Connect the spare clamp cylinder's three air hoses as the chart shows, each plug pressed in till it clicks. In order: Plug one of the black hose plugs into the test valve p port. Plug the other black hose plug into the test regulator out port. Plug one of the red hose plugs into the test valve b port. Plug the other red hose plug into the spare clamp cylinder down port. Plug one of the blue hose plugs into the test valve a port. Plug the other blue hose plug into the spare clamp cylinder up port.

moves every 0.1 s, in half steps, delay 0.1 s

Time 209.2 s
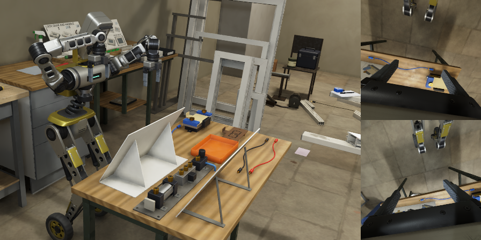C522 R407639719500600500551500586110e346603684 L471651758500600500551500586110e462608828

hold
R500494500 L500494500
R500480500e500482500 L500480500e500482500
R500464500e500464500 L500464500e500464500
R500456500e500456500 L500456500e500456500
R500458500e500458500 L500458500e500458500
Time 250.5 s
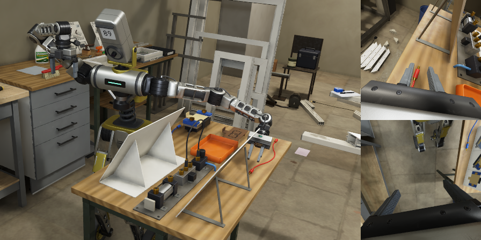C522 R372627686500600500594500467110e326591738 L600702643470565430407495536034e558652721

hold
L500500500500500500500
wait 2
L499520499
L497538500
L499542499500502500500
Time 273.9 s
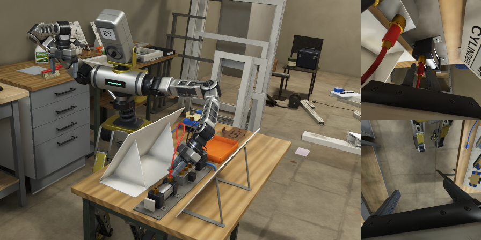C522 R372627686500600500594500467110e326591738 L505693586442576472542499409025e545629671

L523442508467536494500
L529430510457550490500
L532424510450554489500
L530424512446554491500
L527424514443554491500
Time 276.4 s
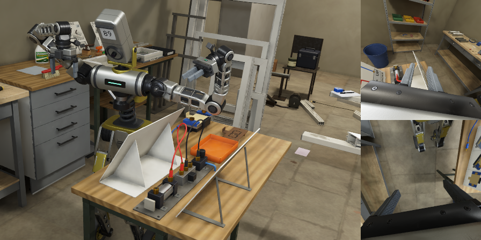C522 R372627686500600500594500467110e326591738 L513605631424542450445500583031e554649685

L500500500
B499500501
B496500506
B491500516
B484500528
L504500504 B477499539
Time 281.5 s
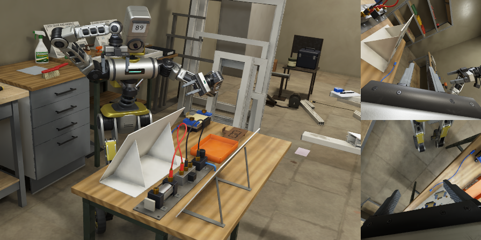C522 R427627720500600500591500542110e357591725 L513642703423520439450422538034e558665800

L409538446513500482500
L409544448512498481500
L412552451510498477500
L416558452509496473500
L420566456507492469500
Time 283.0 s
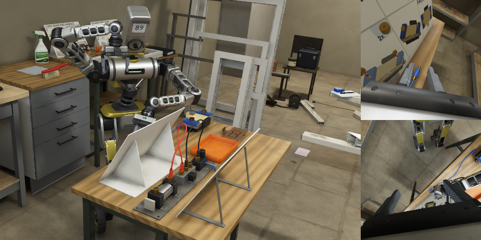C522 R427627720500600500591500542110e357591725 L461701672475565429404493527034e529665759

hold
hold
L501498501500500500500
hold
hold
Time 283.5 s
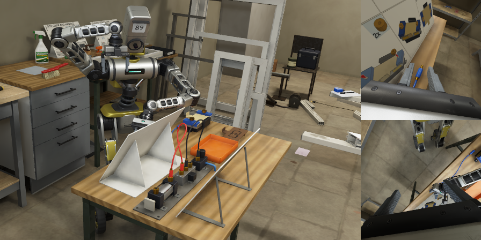C522 R427627720500600500591500542110e357591725 L462704672478564427404500528034e528667759

hold
hold
L501500499
L501500496
L500500497
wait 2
L497520500500502500500
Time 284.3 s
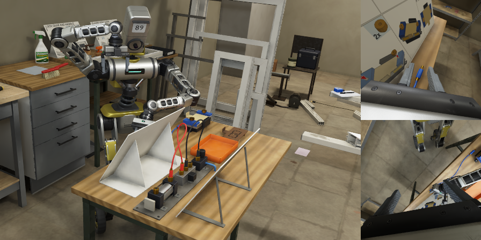C522 R427627720500600500591500542110e357591725 L462704671478564427404500528034e528667759

L496540502
L496544502
L497536500
L497526500
L500518500
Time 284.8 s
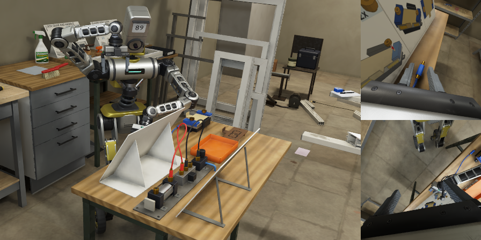C522 R427627720500600500591500542110e357591725 L461713672477564427404500529034e526671760

L500512500
L500506500500502500465
hold
hold
L500500500
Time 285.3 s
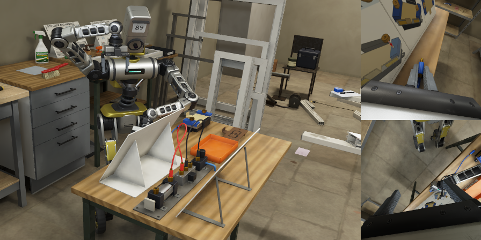C522 R427627720500600500591500542110e357591725 L461715672477564427405500530014e526673761

hold
hold
L500480500
L499454501497500500500e511474494
L499422501494502503500
L499398501493506505500
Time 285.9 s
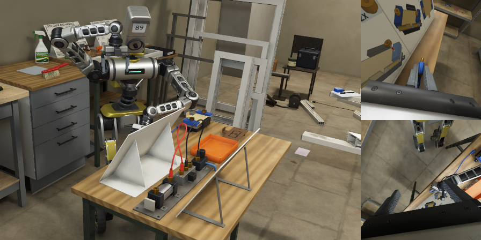C522 R427627720500600500591500542110e357591725 L461710672477564426405500530013e527670760

L497384500492508503500
L496380502489508503500e520444494
L496378504487508505500e521444498
L497378506486508506500e518448501
L500378506486508506500
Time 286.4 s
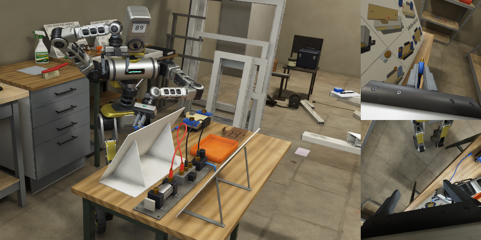C522 R427627720500600500591500542110e357591725 L460679672470555423407499536013e533657759

L502380510487508505500
L508380515487506505500
L514382521487506505500
L524386525492506503500e522444520
L531390523494506503500e521442522
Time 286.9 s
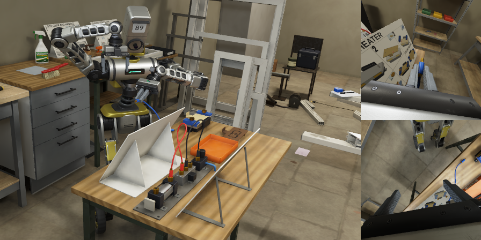C522 R427627720500600500591500542110e357591725 L462643677461543419410500543013e540640762

L531390504493508505500e512450517
L532388483492512506500e502460507
L537390469490514505500e491466498
L543400466489514506500e487478491
L567422480490510505500
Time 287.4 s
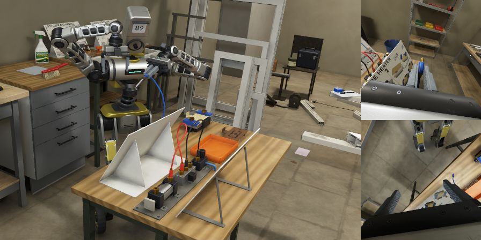C522 R427627720500600500591500542110e357591726 L471615675453537420414499551013e540630764

L592450501497510500500
L607472523507512495500
L606486538515516489500
L605490545517520488500
L605490543514522488500
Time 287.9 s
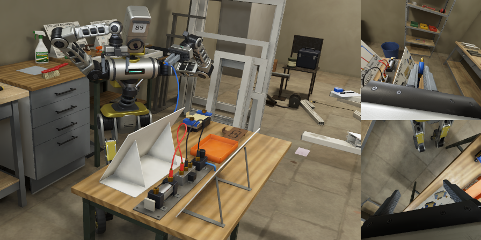C522 R427627720500600500591500542110e357591725 L498601679443541429422499563013e545627770

L600494527508520491500
L588496508501514496500
L561500493500508497500
L532500489
L512500492
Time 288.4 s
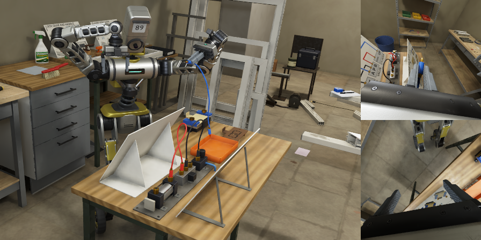C522 R427627720500600500591500542110e357591725 L520600683435546440432500573013e542621769

hold
hold
hold
hold
hold
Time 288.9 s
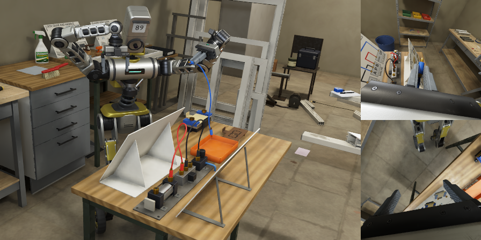C522 R427627720500600500591500542110e357591725 L521600682436547439431500573013e542620769

hold
hold
hold
hold
hold
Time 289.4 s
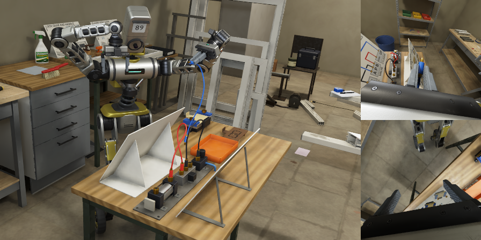C522 R427627720500600500591500542110e357591725 L521600682436547439431500573013e542620769

hold
hold
hold
L500500500
hold
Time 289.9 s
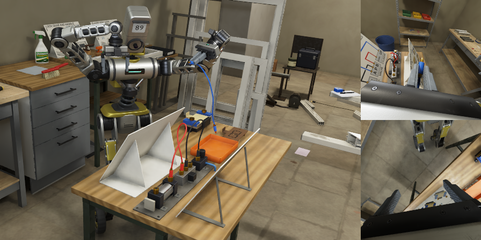C522 R427627720500600500591500542110e357591725 L521600682436547439431500573013e542620769

hold
hold
hold
hold
hold
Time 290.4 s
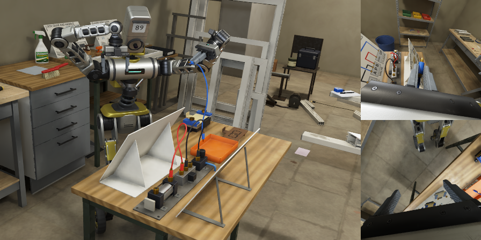C522 R427627720500600500591500542110e357591725 L521600682436547439431500573013e542620769

hold
hold
hold
hold
hold
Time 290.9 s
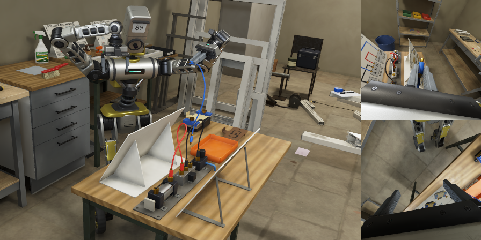C522 R427627720500600500591500542110e357591725 L521600682436547439431500573013e542620769

hold
hold
hold
hold
hold
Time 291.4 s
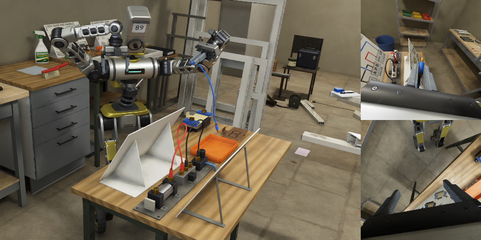C522 R427627720500600500591500542110e357591725 L521600682436547439431500573013e542620769

hold
hold
hold
L501500501
L502500504 B501500498
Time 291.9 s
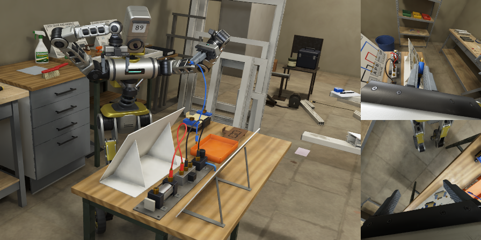C522 R427627720500600500591500542110e357591725 L521600682436547439431500573013e542620769

R497500500 L500500506 B502500497
L500500506 B503500496
R497500500500502500500 L503500508500498500500 B503500495
R497500500 L503500511 B504500494
R496500502 L505500515500498500500 B504500493
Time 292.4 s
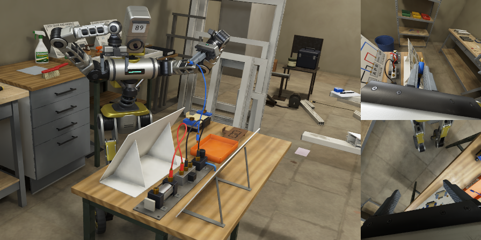C522 R426627719500600500592500540110e356591725 L521600681436547440432500573013e544622768

L506500517 B505500491
R497500500500502500500 L508500518500498500500 B506500490
R497500500 L508500521500496500500 B507500489
R497500500 L511500524 B507500488
R497500500 L511500526500496500500 B507500487
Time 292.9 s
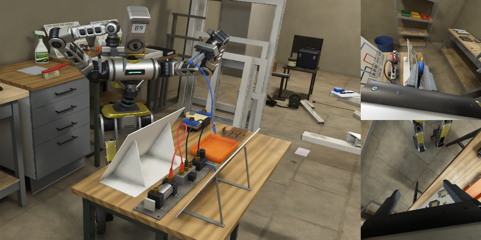C522 R423627717500600500593500536110e354591726 L520600681435547440432500574013e548624766

R497500500 L514500529 B508500487
R497500500500502500500 L515500531501496499500 B509500486
R497500500 L515500533503494500500 B509500484
L514500535500494500500 B510500483
R496500502 L517500538500494500500 B510499483
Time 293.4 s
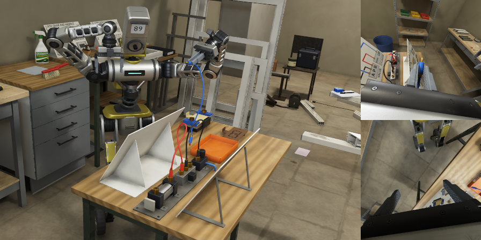C522 R420627714500600500595500530110e351592726 L519600680435547441433500574013e553627762

R497500500 L521500539500494500500 B511499482
R497500500 L520500540500494500500 B511500481
R499500501500502500500 L521500542500494500500 B512500480
L524500544500494500500 B512500479
L523498546500494500500 B513500479
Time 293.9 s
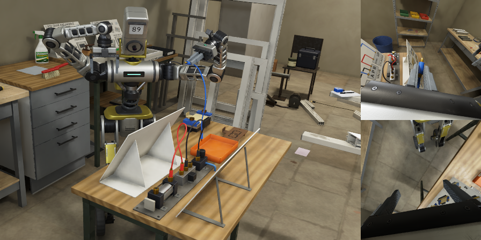C522 R415627710500600500597500523110e347592727 L518600679434547441434500575013e559630757

R497500500 L525500547501492499500 B513500479
L526500549503492500500 B513500478
L525500550501492501500 B513500477
R497500500 L526500551500492500500 B514499477
L529500551500492500500 B514499477
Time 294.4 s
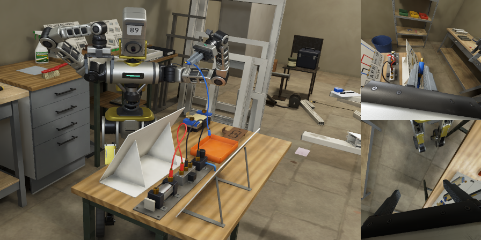C522 R409627705500600500599500513110e343592728 L517600679433547442434500575013e566633751

L529500551500492500500 B514500476
R500500503500502500500 L529500554500492500500 B514500476
L532500554500490500500 B515500476
L529500554501490499500 B515500475
R499500499 L528500553501492499500 B514499475
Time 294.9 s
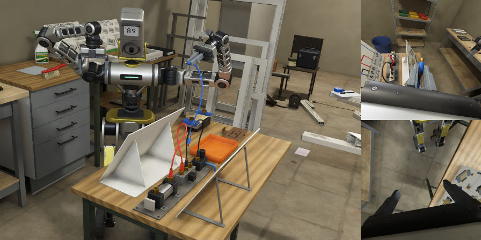C522 R402627700500600500600500503110e339592730 L518600678433546442434500575013e569635745

L529500554500492500500 B514499476
L530500555500490500500 B515500476
L533500555500490500500 B515500475
R501500499 L532500554501492499500 B514500475
L529500554501492499500 B514500476
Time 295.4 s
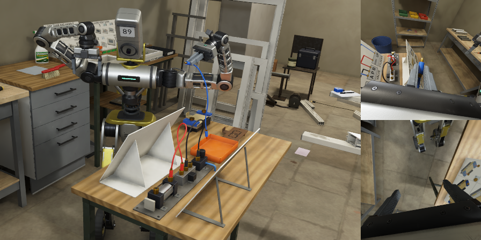C522 R396627696500600500600500494110e336592731 L518600678433546442435500576013e570636743

L529500554500490500500 B514499476
L530500553500490500500 B514499477
L528500553500492500500 B514500477
R501500499 L530500553500492500500e502508551 B514500477
L532500551500492500500e499510545 B513500477
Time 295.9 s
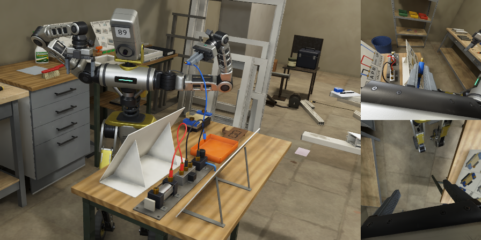C522 R389627693500600500599500485110e332592733 L517600678433547442435500576013e569637741

L527500550500492500500 B513500478
R500500500500498500500 L526500549501490499500 B513500479
L527498547501490499500 B512499480
R501500499 L526500546500492500500 B512499480
L526500546500492500500 B512500481
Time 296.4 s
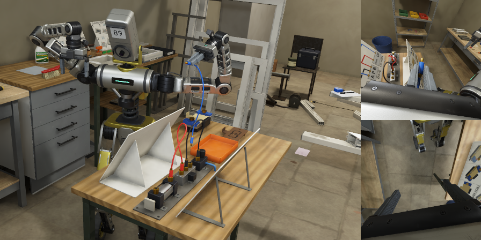C522 R383627690500600500598500478110e329592735 L518600678433547442434500575013e567640736

R501500499 L526500543500492500500 B511500481
R503500497 L526500540501494501500 B510500482
L521500539500494500500 B510500483
R501500499500498500500 L521500539501492499500 B510500484
L521500536501492499500 B509500485
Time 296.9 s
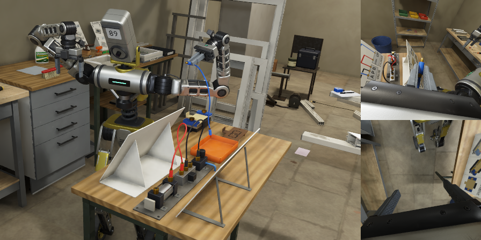C522 R377627688500600500596500471110e327592737 L519600678433546442434500576013e563643730

R501500499 L518500533500494500500 B508500486
R503500500 L517500532500496500500 B508500487
L517500529500494500500 B507500488
R501500496500498500500 L515500525 B506500489
L514500526500496500500 B506500490
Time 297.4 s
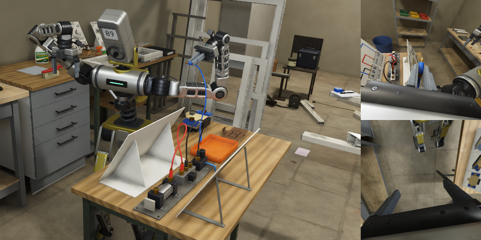C522 R373627687500600500594500467110e326592738 L519600678434547441434500575013e560645725

R501500499 L514500524500496500500 B506500491
R501500499 L511500518500496500500 B505500492
R501500499 L509500517501496499500 B504500493
R501500499500498500500 L509500517501496499500 B503500495
R503500497 L509500514500496500500 B502500496
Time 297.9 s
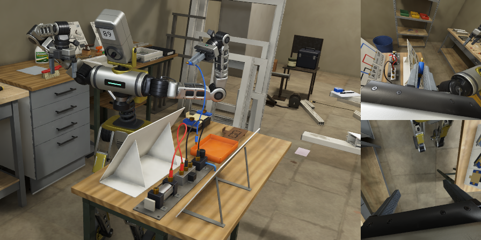C522 R371627686500600500593500464110e325592738 L520600679434547441433500574013e558645722

L507500510 B502500497
R501500499 L505500507
R501500499 L502500504 B500500499
R503500497500498500500 L502500504500498500500
hold
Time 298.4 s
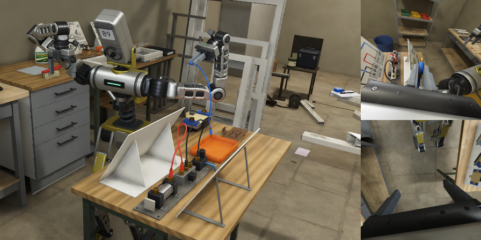C522 R371628685500600500593500464110e325592738 L520600679435547441433500574013e557646722

R501500499 L501500501
hold
hold
hold
hold
